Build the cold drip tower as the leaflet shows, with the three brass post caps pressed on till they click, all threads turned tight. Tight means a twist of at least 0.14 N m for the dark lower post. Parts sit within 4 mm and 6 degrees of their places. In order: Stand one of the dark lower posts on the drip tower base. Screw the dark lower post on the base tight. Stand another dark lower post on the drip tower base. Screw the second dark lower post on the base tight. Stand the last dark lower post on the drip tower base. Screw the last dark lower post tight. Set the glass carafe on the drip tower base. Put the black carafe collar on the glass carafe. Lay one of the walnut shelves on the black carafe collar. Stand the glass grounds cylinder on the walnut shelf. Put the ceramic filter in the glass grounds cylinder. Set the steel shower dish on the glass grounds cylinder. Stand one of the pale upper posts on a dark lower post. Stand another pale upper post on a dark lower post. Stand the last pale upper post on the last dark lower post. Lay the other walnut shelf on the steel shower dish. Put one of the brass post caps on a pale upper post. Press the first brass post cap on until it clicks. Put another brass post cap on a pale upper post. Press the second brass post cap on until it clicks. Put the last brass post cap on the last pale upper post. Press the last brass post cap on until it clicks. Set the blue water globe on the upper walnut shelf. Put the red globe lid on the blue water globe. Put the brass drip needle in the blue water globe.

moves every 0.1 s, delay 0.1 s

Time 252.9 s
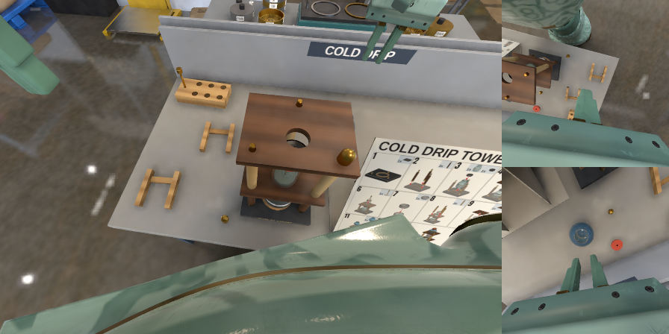C561 R567571360499600500407499535019e613521304 L451531290500600501401500513000e386498265

R493508499500499500525 L503509499499496500540
R486519498 L507520498499491500540
R475532498500498500500 L510535497498485500535
R466541498500497500500 L514546496497480500500
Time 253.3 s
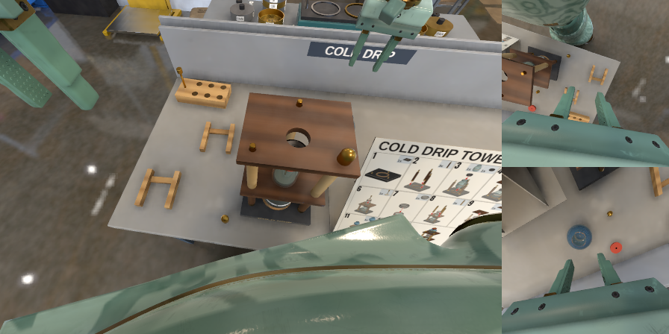C561 R561579360499600500406499534044e610523307 L453540290500600499400500500044e386503269

R461546497500496500500 L517553495497477500500
R460548496500496500500 L518554495497475499500
R460550496501496500500 L519555495497474498500
R462552496501497501500 L519556495497474498500
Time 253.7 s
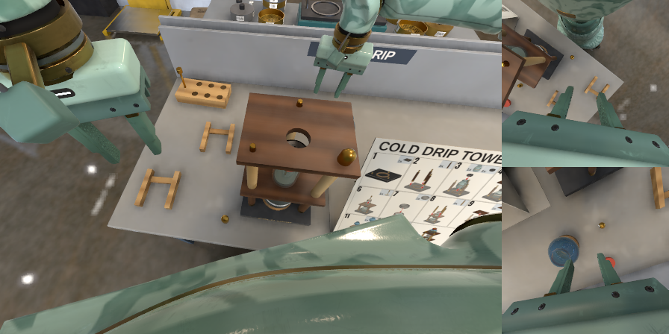C561 R544600358499600499404500529044e601532315 L461563288502600494407500464044e389519278

R466554497500497501500 L519556495497475498500
R472555498500496500500 L519556495497475498500
R478551498501497500500 L518556496497475497500
R485544498501498501500 L518556496498475497500
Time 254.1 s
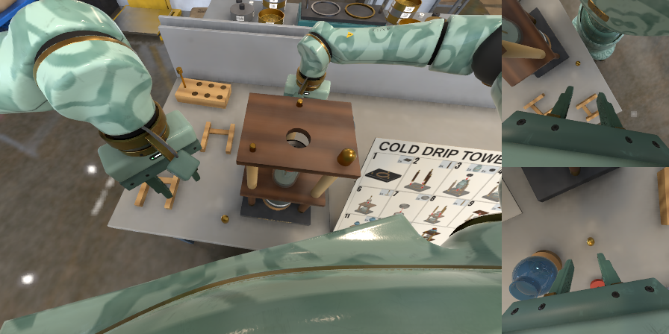C561 R532623357499600499403500525044e589544321 L469588286509599491426500433044e393539282

R492533499501498501500 L517556496498474497500
R497521500 L516556497499474497500
R499510500 L514557498499475497500
L512555498499476497500
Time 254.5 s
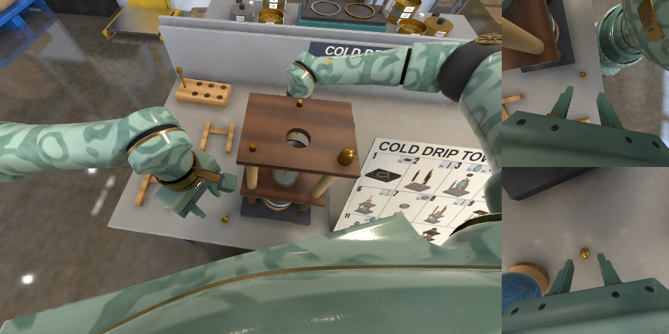C561 R529634357498600499403499523044e586549321 L476613285516598493456500410044e396560279

L509549499500481498500
L506541499500487498500
L503530500500493499500
L500520500
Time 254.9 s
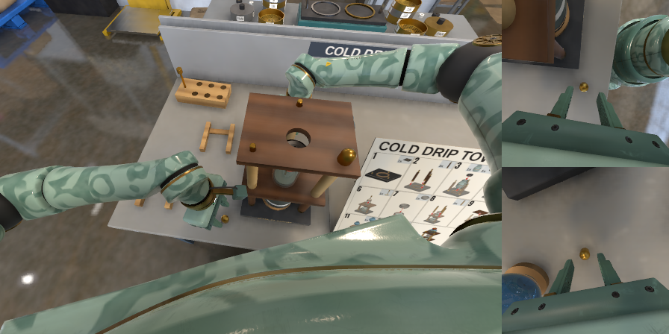C561 R529634357498600500403499523044e586550321 L480630284520598495476500403044e398574273

L500509500
L500502500
hold
hold
R501505499
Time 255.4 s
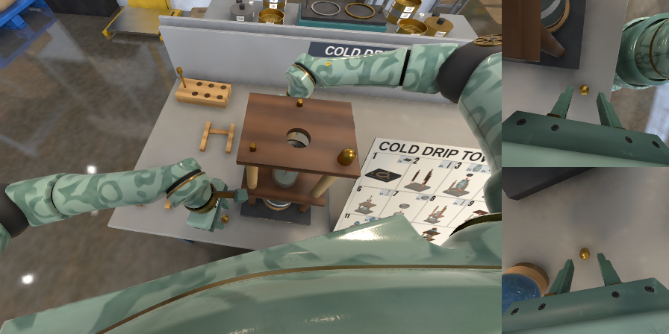C561 R530634357498600500403499523044e586549321 L480633284520598495476500403044e398575272

R501511499499500500500
R500515499
R500516499
R500514499
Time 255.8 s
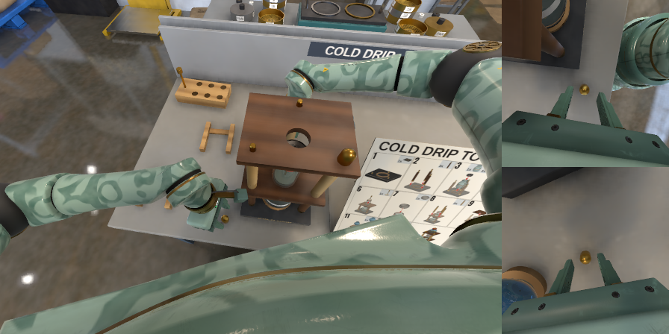C561 R530640357498600499403499523044e584553321 L480633285520598495476500403044e398575272

R500510499500500500460
R500505500501500500460
R500501500500500500461 L500500500
R500500500500500500500
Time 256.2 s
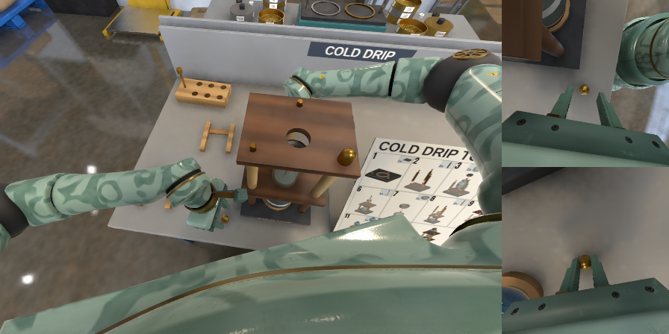C561 R530642357498600499403499523021e583554321 L479633285520598496476501403044e398575272

R500498500
R500489499
R500476499
R500460499
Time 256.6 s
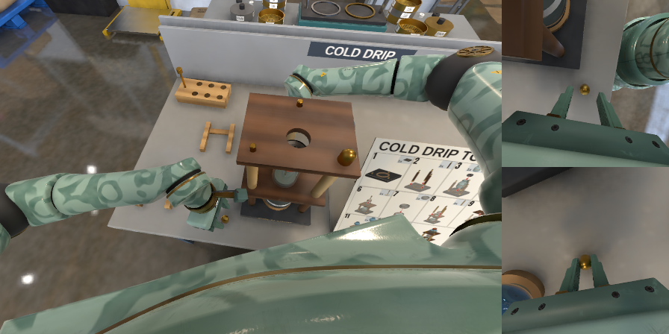C561 R530637357498600499403499523021e585552321 L480633285520598495476500403044e398575272

R500447498
R499440496
R498437494
R497437491
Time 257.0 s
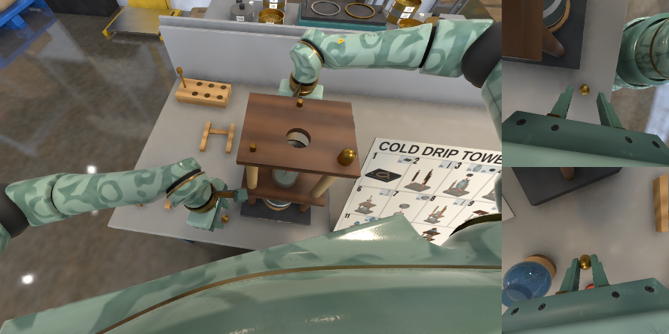C561 R529613355498600500403498523021e590538321 L480633285520598495476500403044e398575272

R497436490
R496437487
R496438484
R495439480
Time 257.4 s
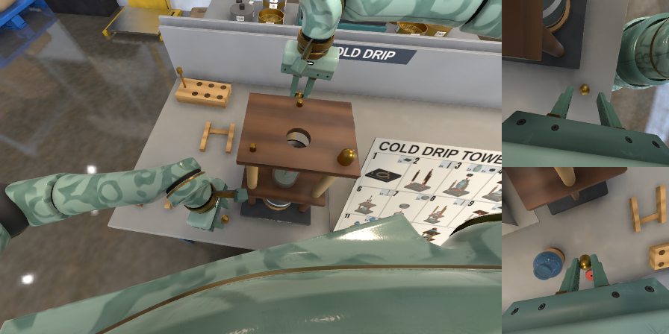C561 R528587350499600500403499523021e594525319 L480633285520598495476500403044e398575272

R493440477
R492443471
R490447464
R488457458
